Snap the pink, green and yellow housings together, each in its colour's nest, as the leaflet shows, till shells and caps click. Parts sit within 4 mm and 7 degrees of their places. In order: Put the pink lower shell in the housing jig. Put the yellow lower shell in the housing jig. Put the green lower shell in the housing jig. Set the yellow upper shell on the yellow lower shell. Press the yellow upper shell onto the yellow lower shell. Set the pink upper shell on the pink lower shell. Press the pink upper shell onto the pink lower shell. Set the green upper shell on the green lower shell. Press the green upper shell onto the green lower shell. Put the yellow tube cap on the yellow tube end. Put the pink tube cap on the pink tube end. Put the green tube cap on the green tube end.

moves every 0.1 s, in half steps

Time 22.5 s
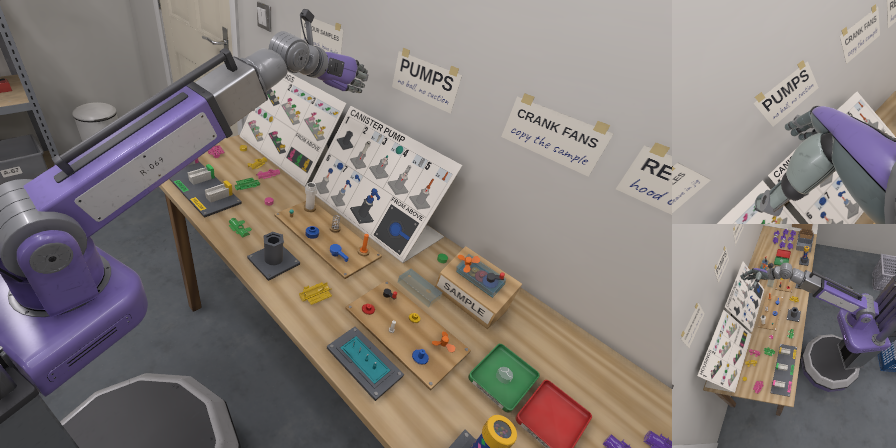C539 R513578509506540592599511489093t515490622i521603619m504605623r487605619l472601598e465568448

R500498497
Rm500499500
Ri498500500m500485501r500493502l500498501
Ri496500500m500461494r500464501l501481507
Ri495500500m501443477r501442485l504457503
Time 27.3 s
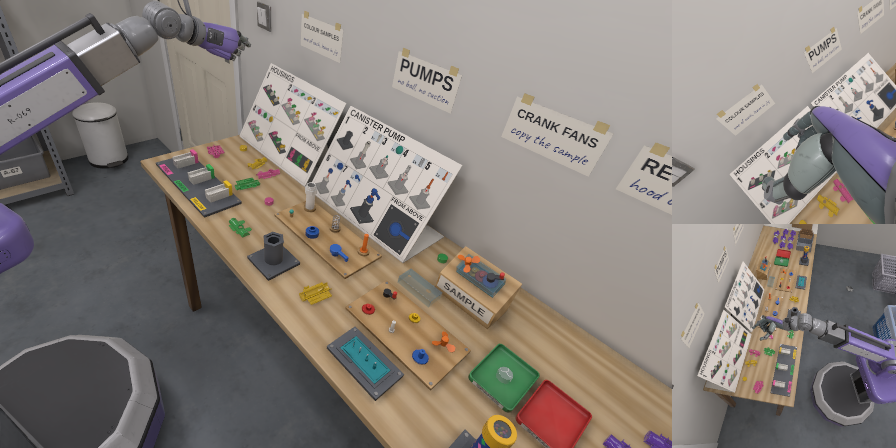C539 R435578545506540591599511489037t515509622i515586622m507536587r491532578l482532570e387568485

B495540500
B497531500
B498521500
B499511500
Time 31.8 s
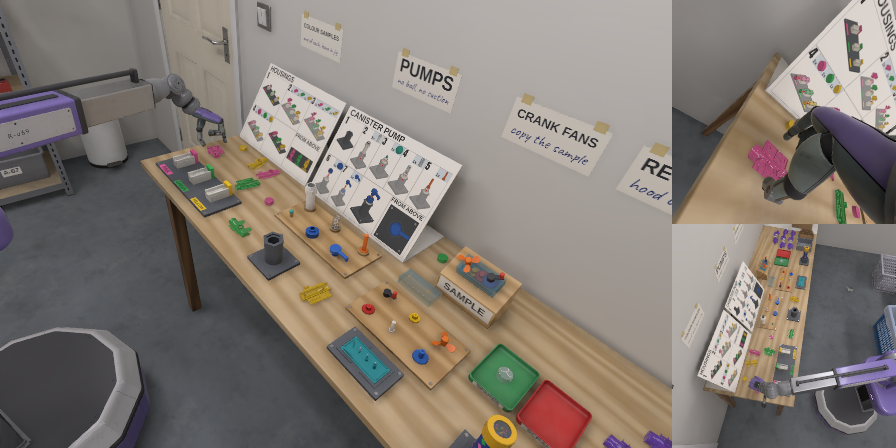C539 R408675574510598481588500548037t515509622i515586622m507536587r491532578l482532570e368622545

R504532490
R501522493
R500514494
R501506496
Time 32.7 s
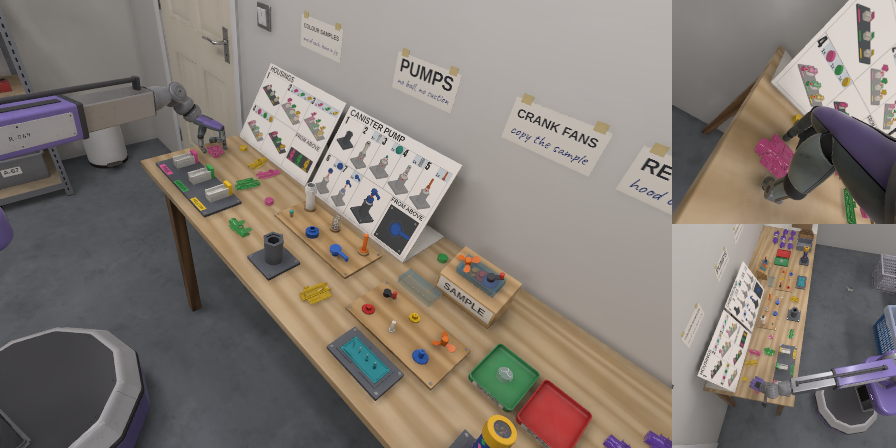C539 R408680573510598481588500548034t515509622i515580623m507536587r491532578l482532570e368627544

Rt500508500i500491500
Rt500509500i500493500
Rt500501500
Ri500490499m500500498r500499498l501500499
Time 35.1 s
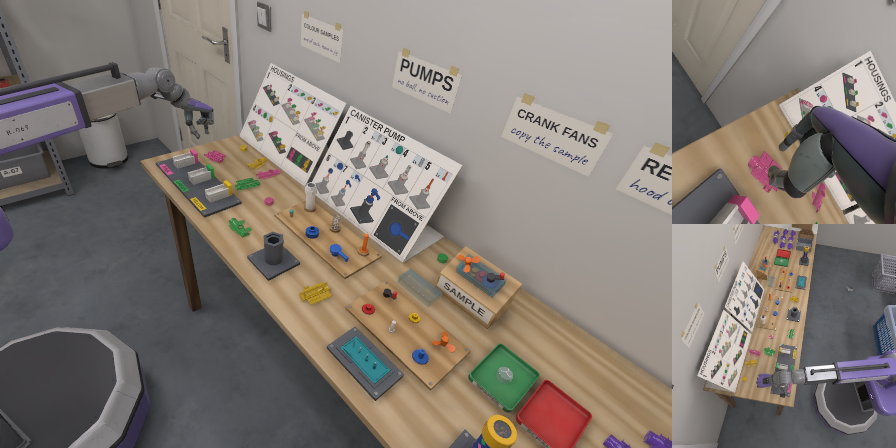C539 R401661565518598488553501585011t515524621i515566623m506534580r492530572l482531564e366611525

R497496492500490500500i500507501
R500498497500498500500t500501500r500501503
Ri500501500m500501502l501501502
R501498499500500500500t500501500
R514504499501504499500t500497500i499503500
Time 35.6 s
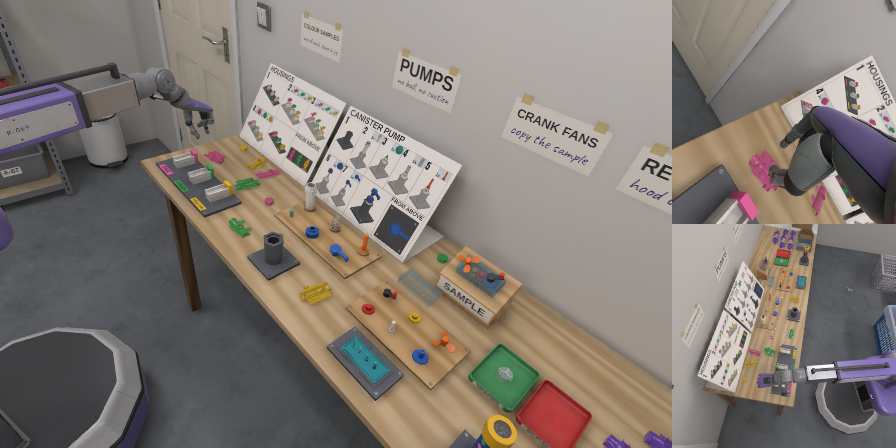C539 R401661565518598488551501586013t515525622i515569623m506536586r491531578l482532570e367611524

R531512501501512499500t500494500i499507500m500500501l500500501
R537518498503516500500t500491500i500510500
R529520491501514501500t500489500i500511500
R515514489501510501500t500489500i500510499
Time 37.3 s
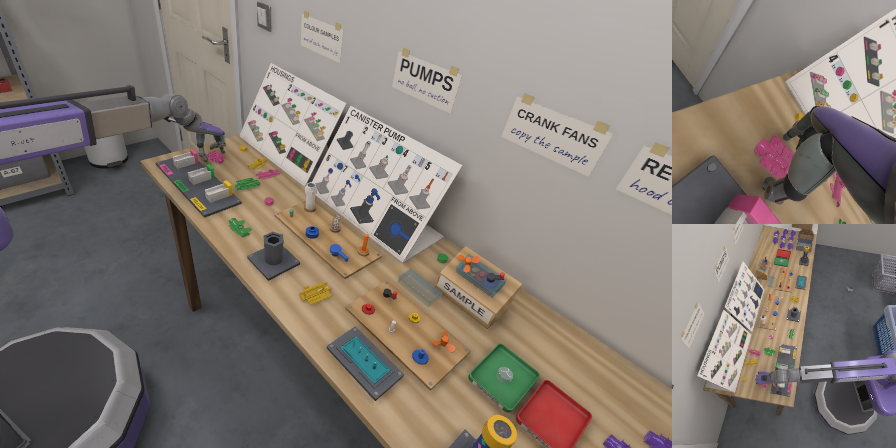C539 R410680562517598487560500580037t515509622i515586623m506537587r491531578l482532570e373627524

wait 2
Ri500499500
Rt500503500i500495500
Rt500507500i500492500
Rt500510500i500490500
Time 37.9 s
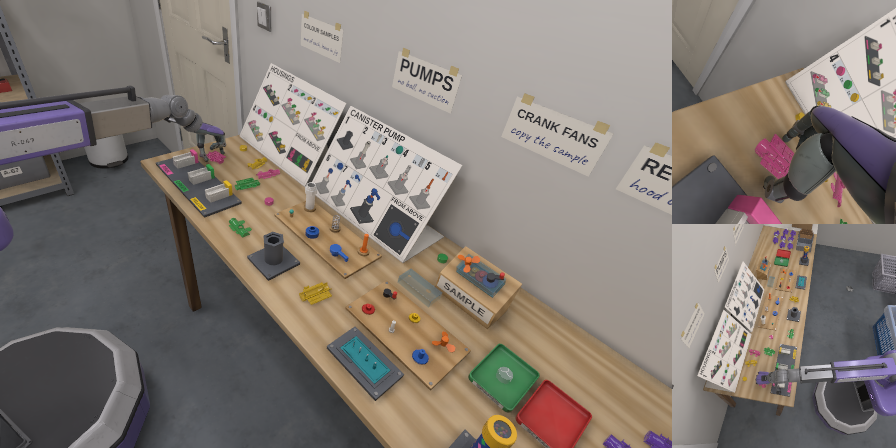C539 R410680562517598487560500580032t515512622i515581623m506537587r491531578l482532570e373627524

Rt500509500
Rt500502500i500499500
Rt501499500i501494500m500499499r500500499l501500499
Rt501502499i501491499m500498496r500499496l501499496
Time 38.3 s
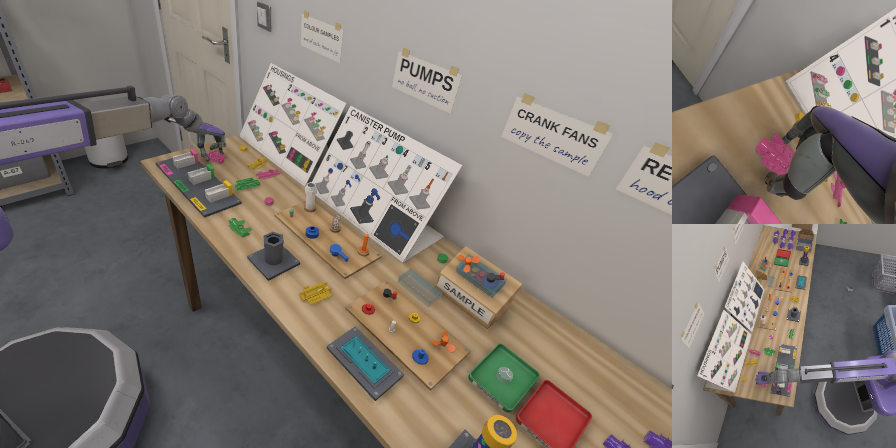C539 R410680562517598487560500580026t515515622i515577623m506536587r491531578l482532570e373627524

Rl502499496
Rt501509499i500492500m500498496r500499496l502499496
Rm501498496r500499496l502500496
Rt500508499m501498496r500499496l501499496
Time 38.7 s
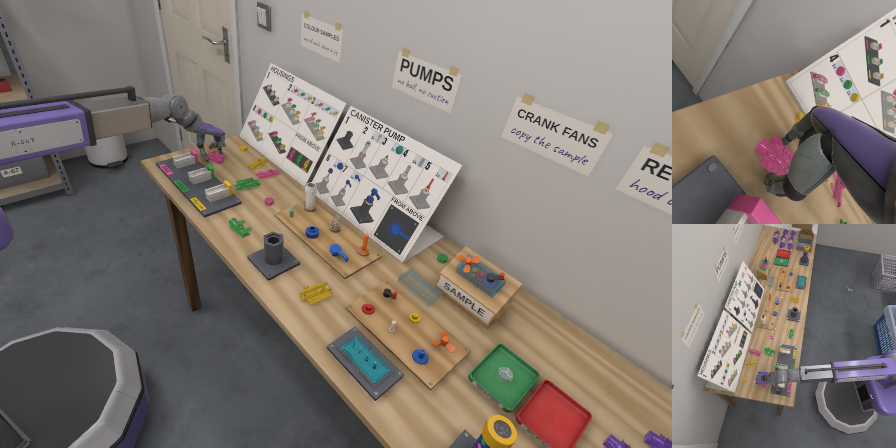C539 R410680562517598487560500580024t515515622i515575623m506534581r492530574l483531564e373627524

Rm500499496r500499496l501500497
Rt500507499m500499496r500499496l500500497
R500496497
R500486497m500500497r500499496
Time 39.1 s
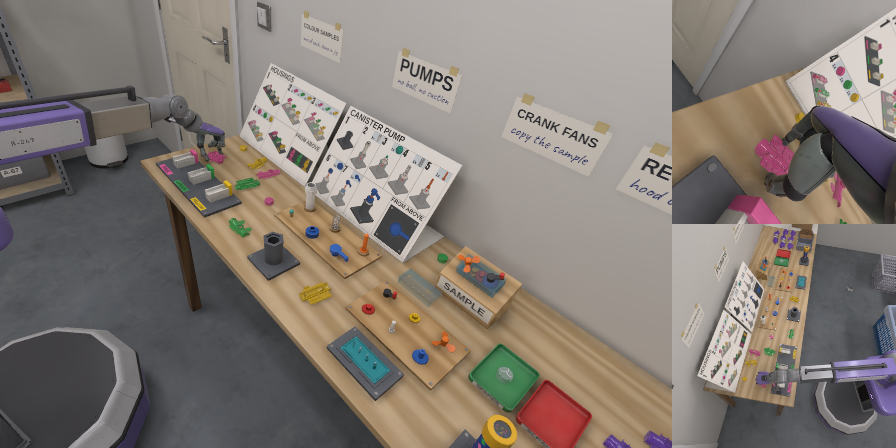C539 R410680562517598487560500580024t515514622i515574623m507532577r492529569l483531560e373627524

R500472500500498500500
R500452503499494501500m500500497r500500497l501500499
R495440506497488503500
R485436511496478504500
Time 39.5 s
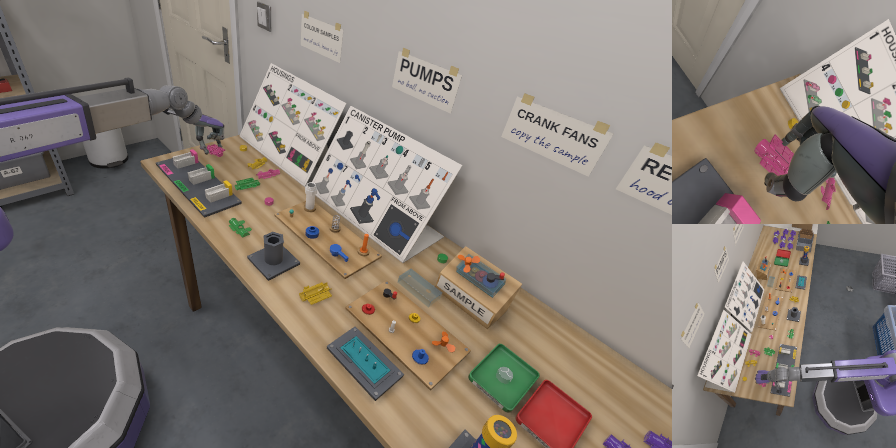C539 R410671563517598487557501582024t515514622i515574623m507532574r492529567l483531559e374619524

R475442513493468505500
R466450507492462506500
R459460501492462506500
R454470494493462507500
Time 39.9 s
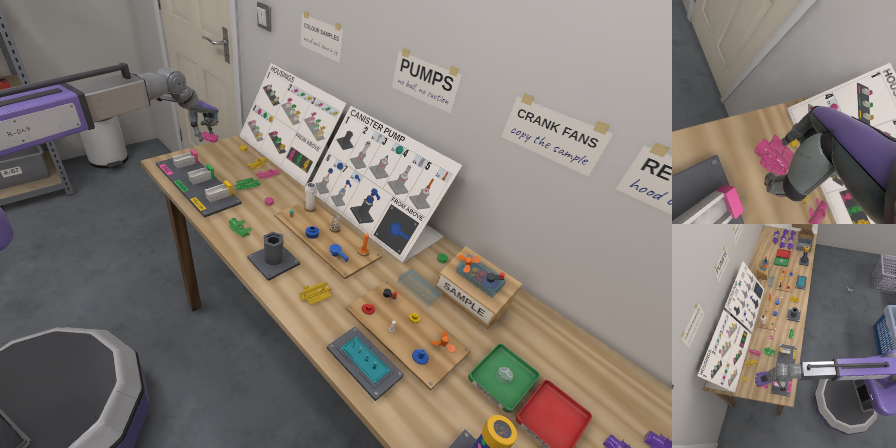C539 R403661565517598486535508593024t515514622i515574623m507532573r492529567l484531558e373610524

R451476491493462507500
R448482486492462506500
R448486486492464506500
R457490485493470505500
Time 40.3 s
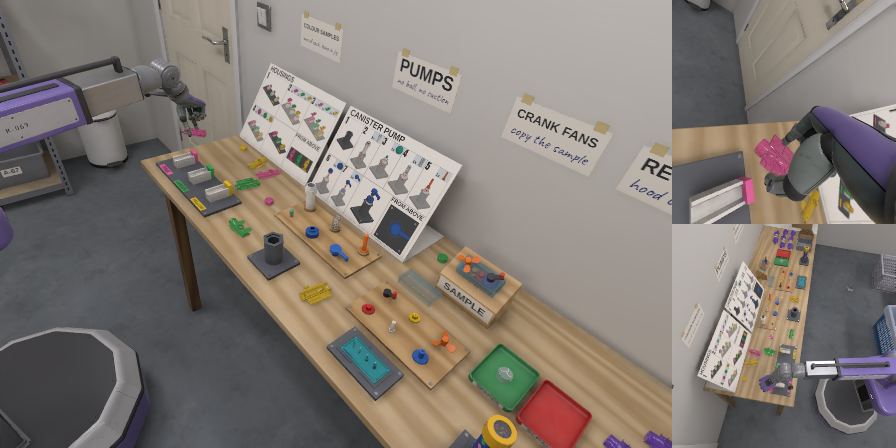C539 R393657563517597485509514599024t515514622i515574623m507532573r492529567l484531558e371605522

R468494487496480504500
R483496492497490503500
hold
hold
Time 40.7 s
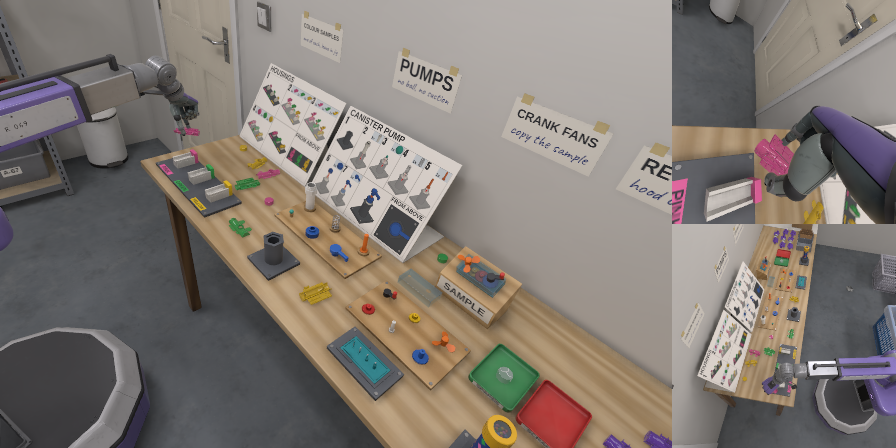C539 R388656561517597484499516599024t515514622i515574623m507532573r492529567l484531558e369604521

hold
B498494500
B494482500
B489468500
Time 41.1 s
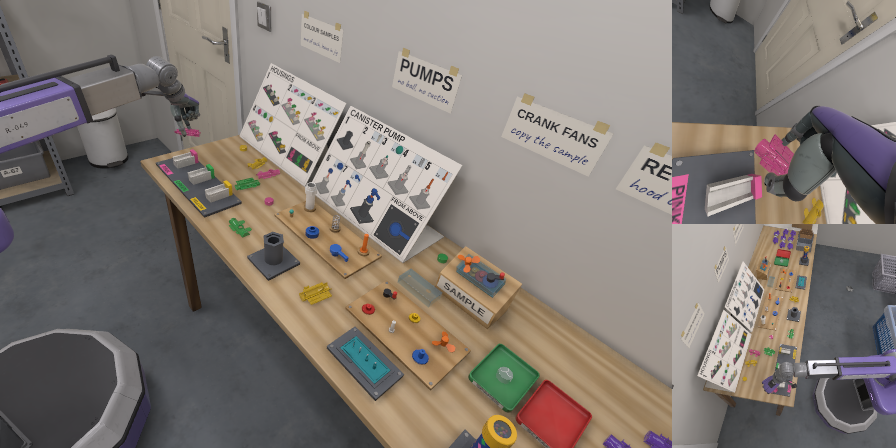C539 R390657559517597484500517599024t515514622i515574623m507532573r492529567l484531558e372604519

B485457500
B484454500
B485457500
B488467500
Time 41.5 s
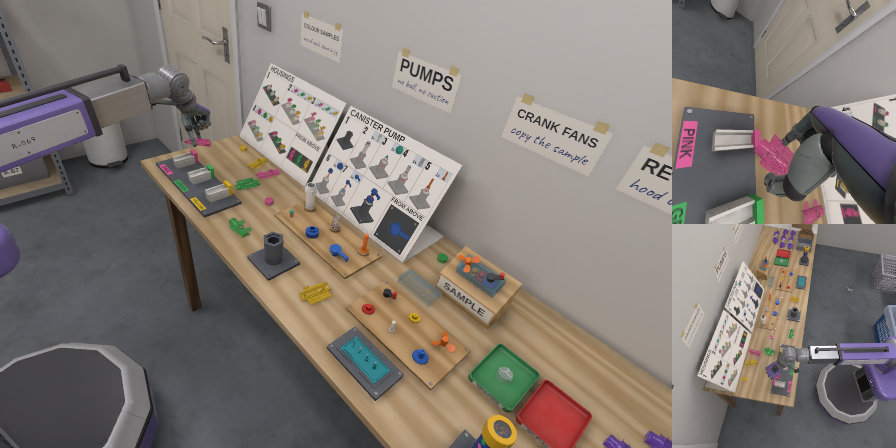C539 R403656543517597484500516599024t515514622i515574623m507532573r492529567l484531558e384604503

B493482500
hold
hold
hold
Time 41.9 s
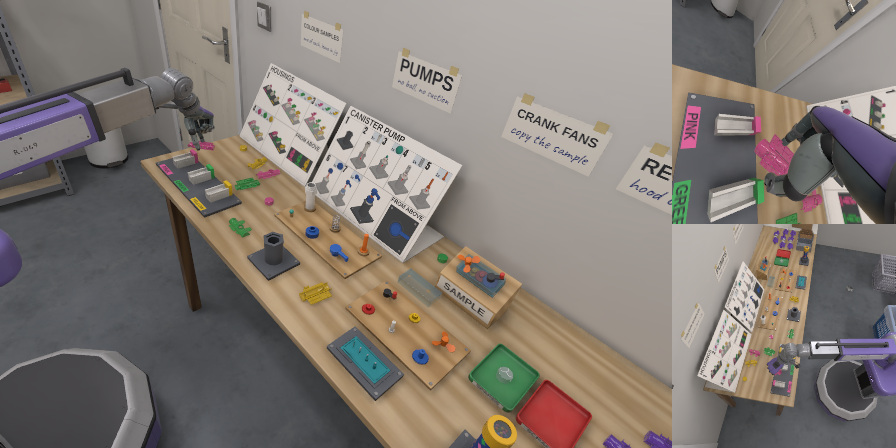C539 R406657540517597484500516599024t515514622i515574623m507532573r492529567l484531558e387604499

hold
hold
hold
R499498499500498500500
R490498499503490500500
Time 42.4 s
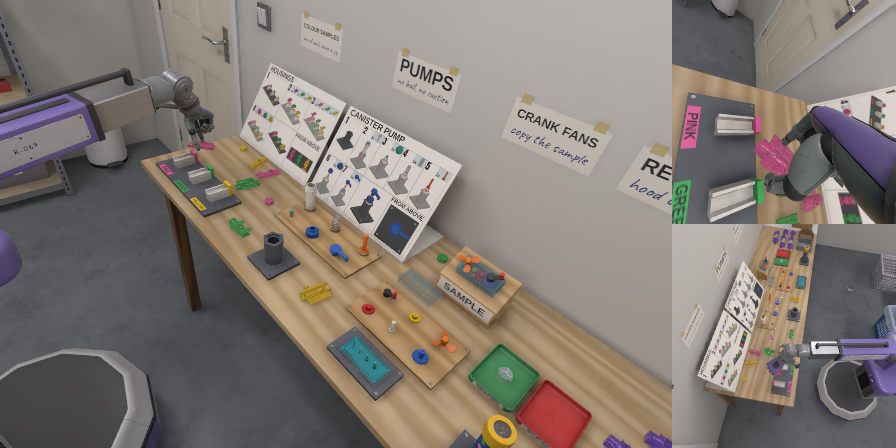C539 R406657539517597484499516599024t515514622i515574623m507532573r492529567l484531558e387604499

R480500501506482500500
R469502502507472501500
R462504503509464502500
R459506504510460501500
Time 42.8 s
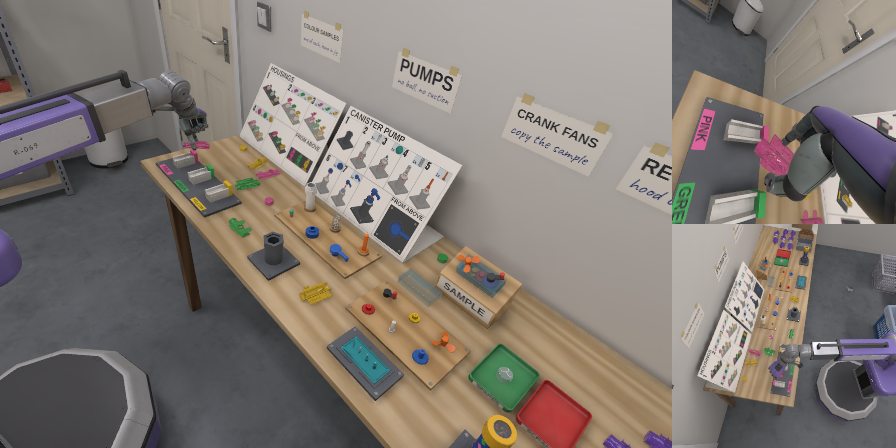C539 R400657540519598492481512597024t515514622i515574623m507532573r492529567l484531558e385605498

R459508504510460501500
R460510502510460501500
R460514502510460501500
R460518502509460502500
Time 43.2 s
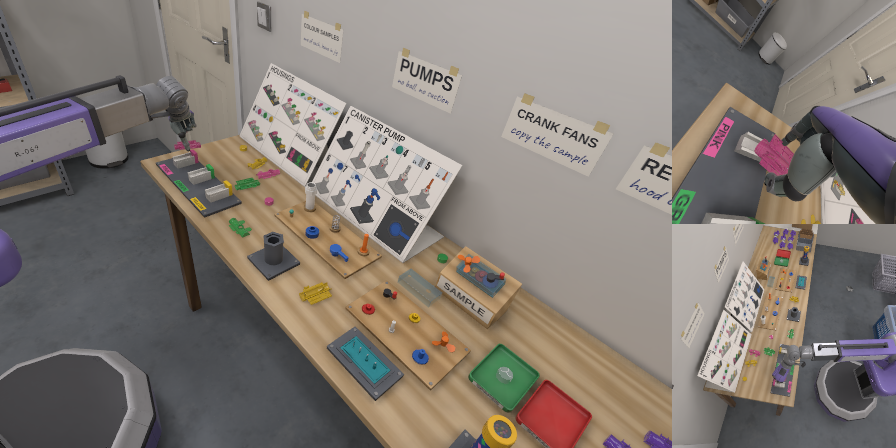C539 R392660542520598504454506589024t515514622i515574623m507532573r492529567l484531558e384609496

R462518503509462502500
R468516503509468502500
R476512503506476503500
R487506499504486501500t499507499r500501498
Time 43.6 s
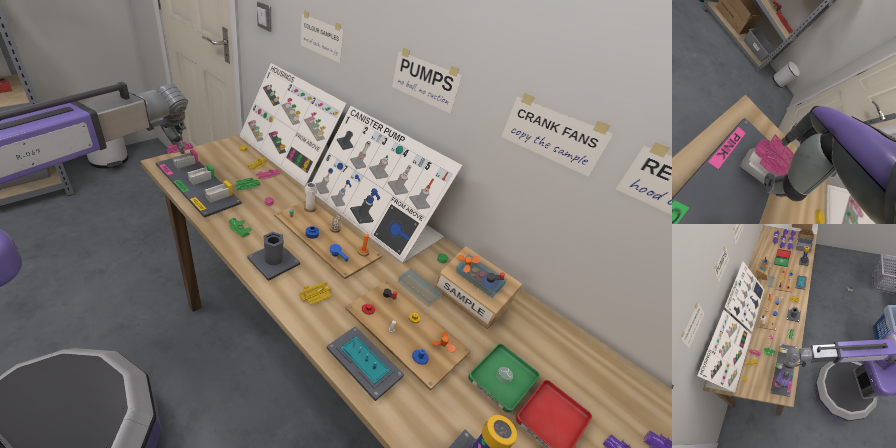C539 R385663543517598514435501576024t515514622i515574623m507532573r492529567l484531558e383613497

R496502499
R500498497500500500500
R501498499
hold
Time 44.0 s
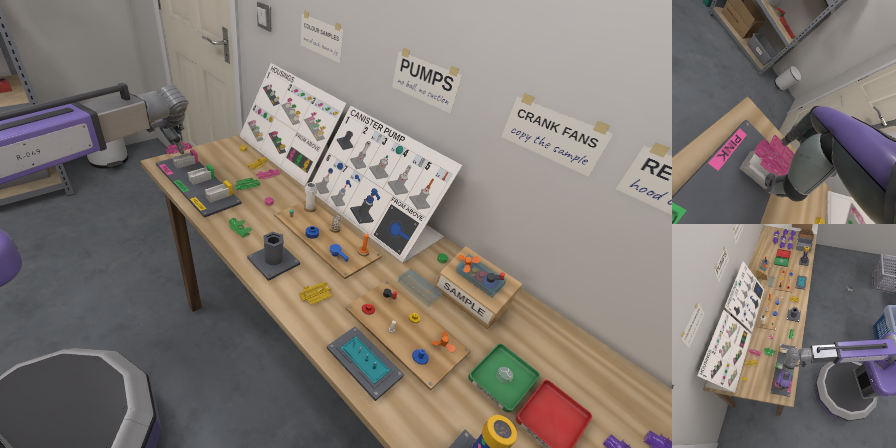C539 R384664543516598515433500574024t514514622i515574623m507532573r492529566l484531558e383613497

R501508499499502501500
R500524497499504504500
R499532499500506503500
R499528499
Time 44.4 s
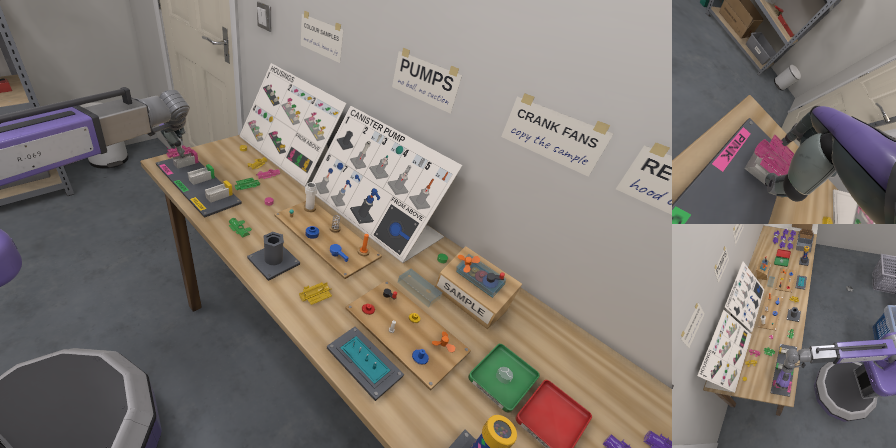C539 R384668543515598514435499576024t514514622i515574623m507532573r492529566l484531558e383617497

R500518500
R501514499
R500510497
R500504497
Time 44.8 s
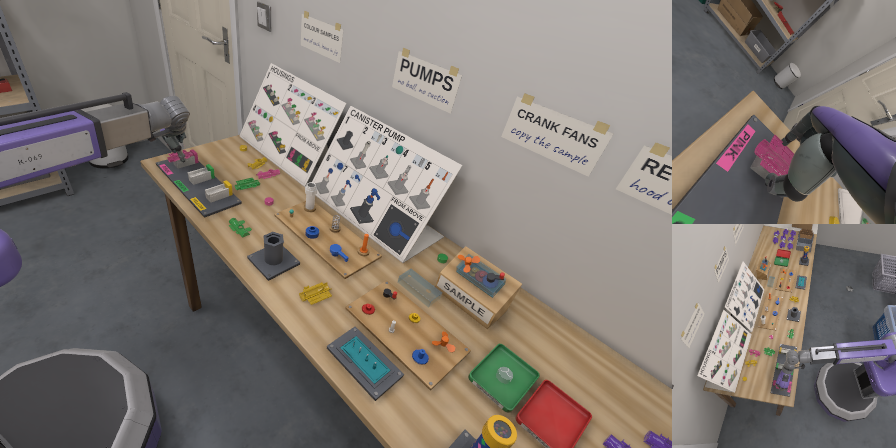C539 R384672543515598514435499576024t514514622i515574623m507532573r492529566l484531558e383620497

hold
R501500499
Rt502507499r499500498
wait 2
Rt500503500i500496500r500500499l500500501
Rt499500500i500501500r501500500l501500500
Rl501500500
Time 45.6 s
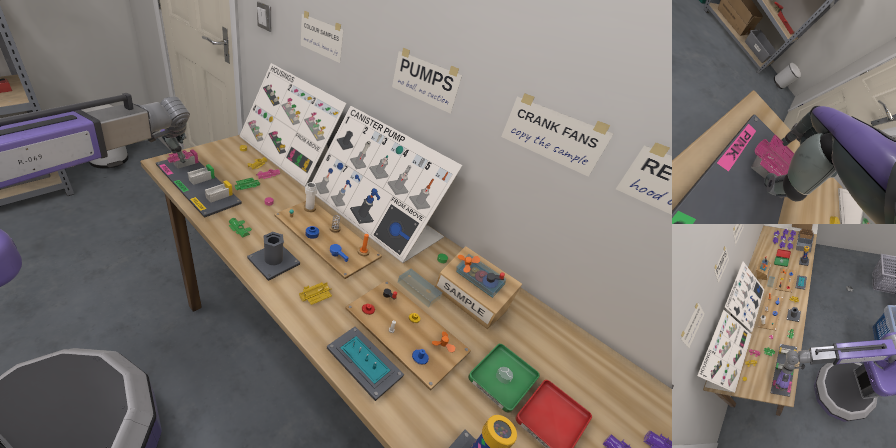C539 R384672543515598514435499576025t514513622i515575623m507532573r493529566l483531558e383620497

Rt500499500i500501500
Ri500501500r499500500
Rt500498500i500501500
Rt500495500i500505500m500500501l500500501
Rt500493500i500508500m500500505r500500503l499500505
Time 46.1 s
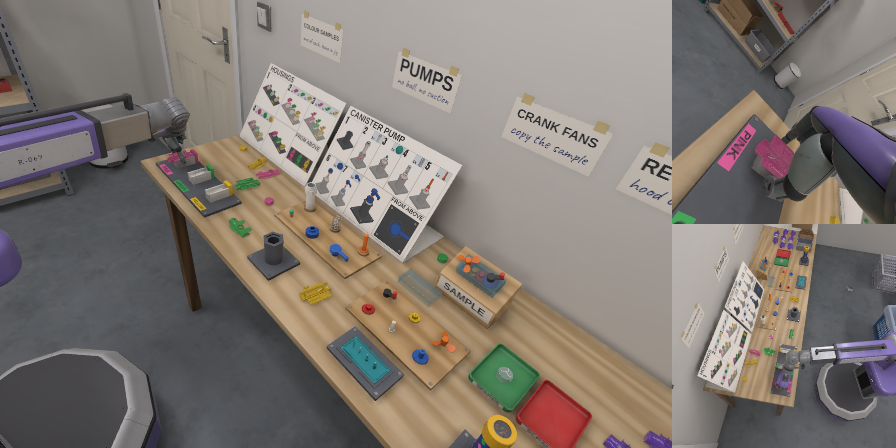C539 R384672543515598514435499576031t514509622i515579623m507532574r492529567l483530558e383620497

Rt501494499i500509499m500500507r499501505
Rt501498500i500505500m499503509r499501506l499501509
Rt501501500m499503508r499502505
Rt500502500m500503506r500501503l500501505
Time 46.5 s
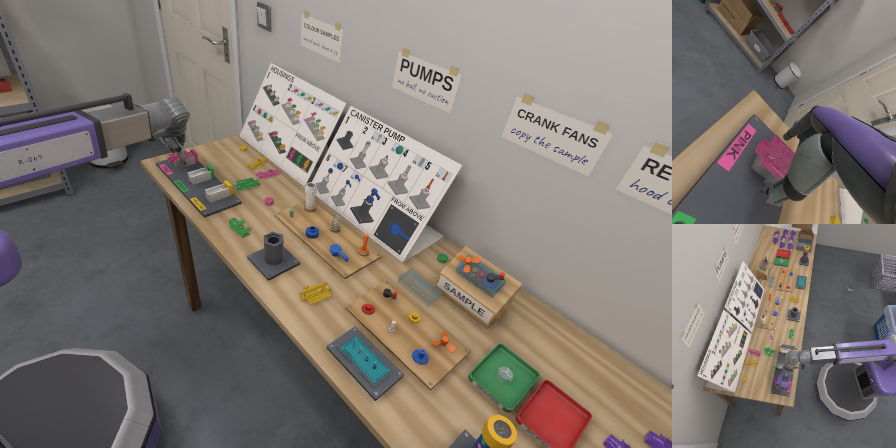C539 R384672543515598514435499576039t515506622i515586623m506535584r491531575l482531567e383620497

Rt500503500i500499500r500501503
Rt500503500l500501502
Rt500503500r500500502l500501502
R500494497l500501502
R503470494499500501500
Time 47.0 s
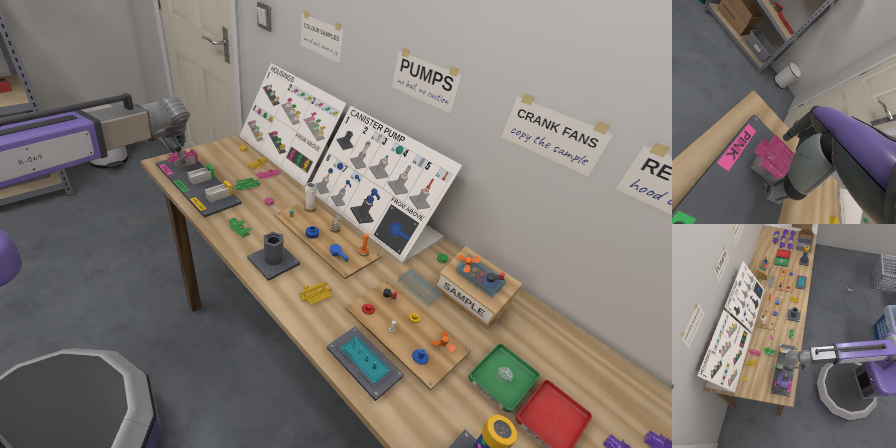C539 R384671543515598514435499576035t515510622i515585623m507536586r491531578l482532570e383620497

R509444490499504501500t500499500i500501500
R531444471492518500500
R554460452485530502500
R566474438482538502500
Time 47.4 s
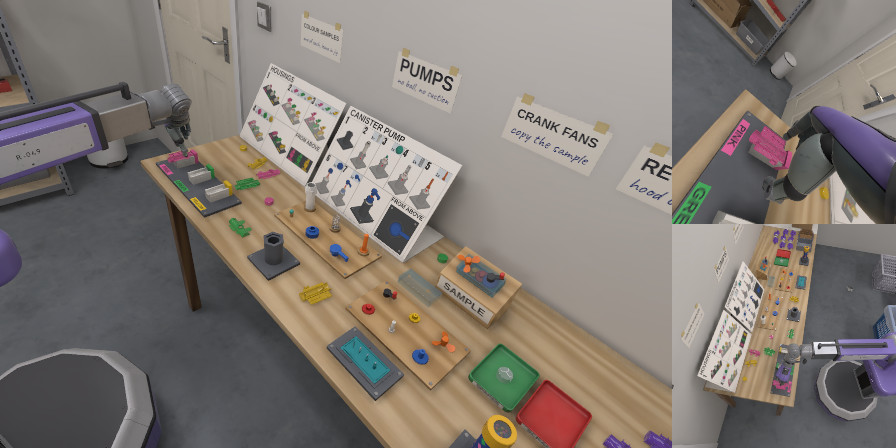C539 R392662536515599504447504585036t515509622i515586623m507536586r491531578l482532570e386611493

R572482435482540502500
R572484435485542502500
R572486435486542501500
R570486434486542501500
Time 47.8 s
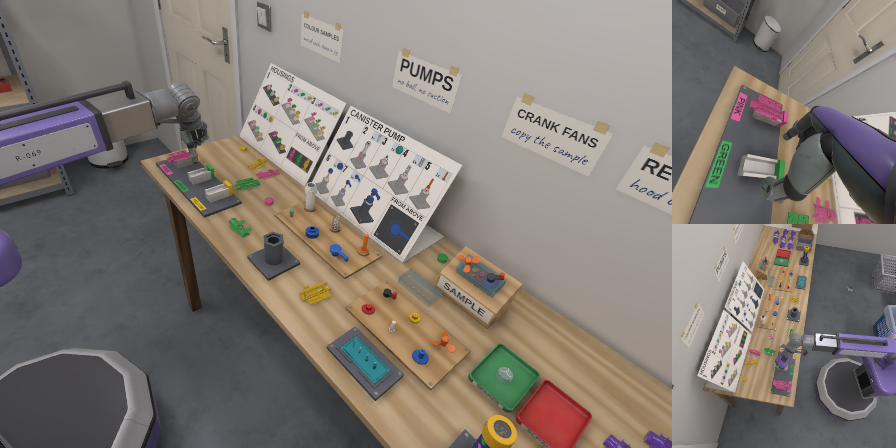C539 R407659523512599490474513596037t515509622i515586623m507536586r491531578l482532570e393607485

R570486434486542501500
R572488435487542502500
R572488435489542501500
R572488435489542501500
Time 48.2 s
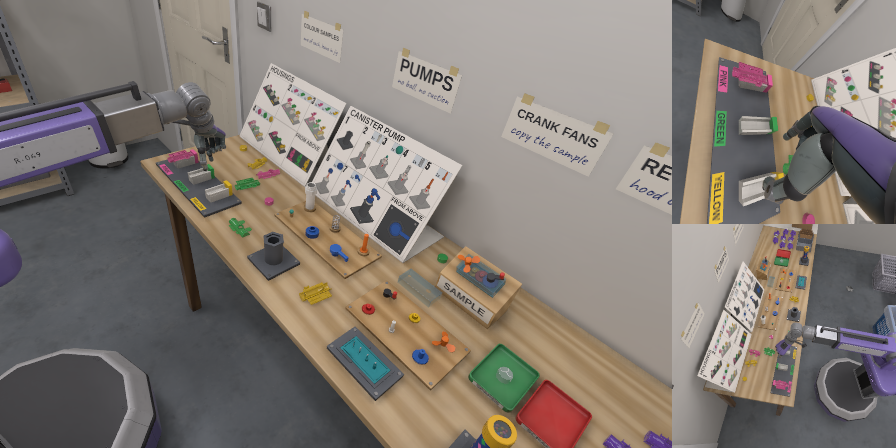C539 R421656509506598479503521598037t515509622i515586623m507536586r491531578l482532570e401603477

R569488436489544501500
R568490437492544500500
R568488437492544500500
R569488436492544500500
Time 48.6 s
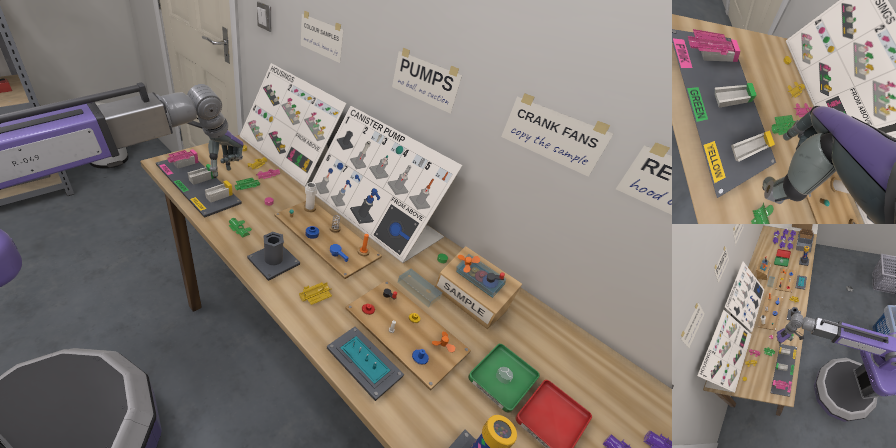C539 R434654496497596473532527591037t515509622i515586623m507536586r491531578l482532570e410601469

R568490437492544500500
R563490439494542500500
R563490439494542500500
R565490437493544499500
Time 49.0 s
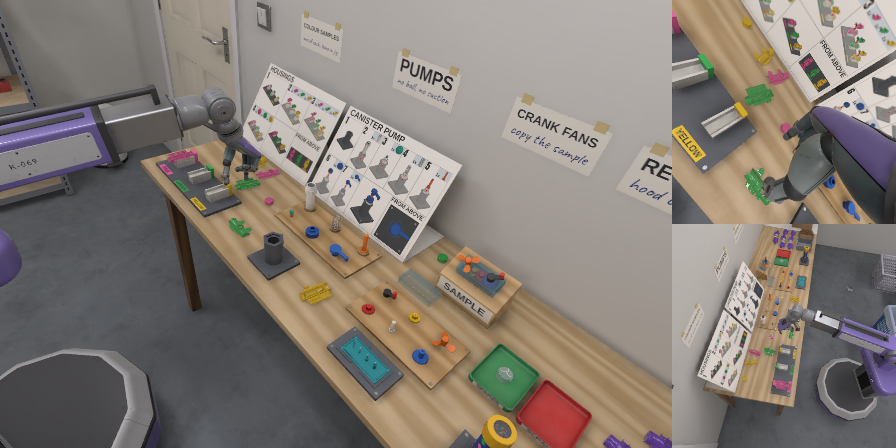C539 R448652484487595471557531576037t515509622i515586623m507536586r491531578l482532570e419598462

R562490440493544499500
R559492440494542497500
R559492440494542497500
R559492440496544499500
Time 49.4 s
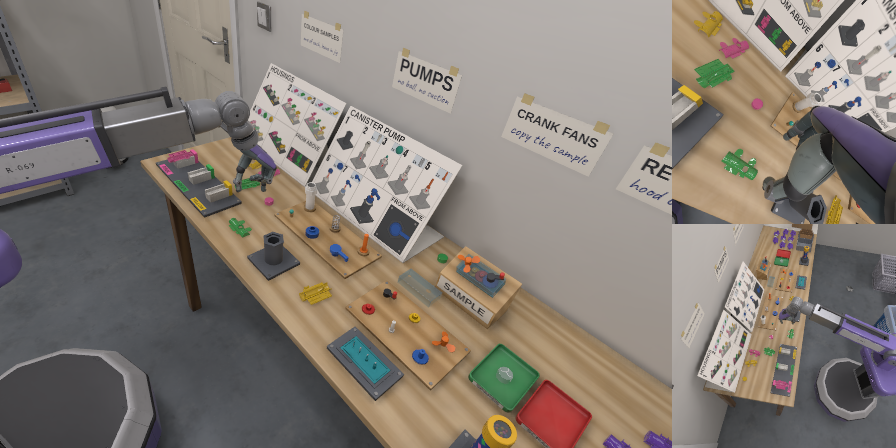C539 R460651471479594473578533553037t515509622i515586623m507536586r491531578l482532570e428597456

R556492440496544499500
R554496441494542497500
R554496441493542496500
R555498442493544496500
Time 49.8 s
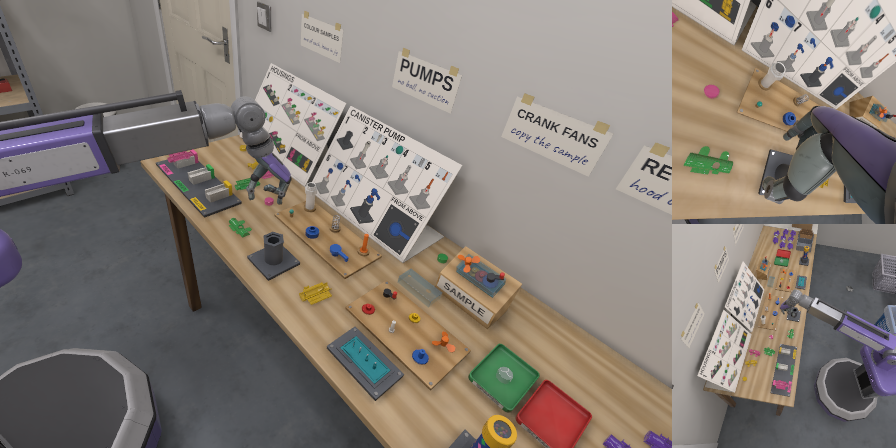C539 R471650459472593478590534526037t515509622i515586623m507536586r491531578l482532570e437596451

R552498442494544495500
R549500442494544495500
R548500444494542495500
R548502444494542495500
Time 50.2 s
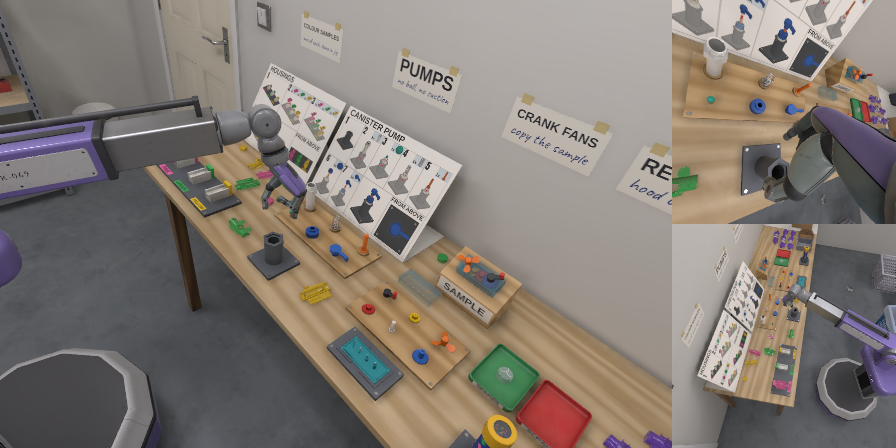C539 R482650448468593484595531496037t515509622i515586623m507536586r491531578l482532570e446596446

R547504445493542493500
R545508444493542493500
R544510442491542492500
R542512444491542492500
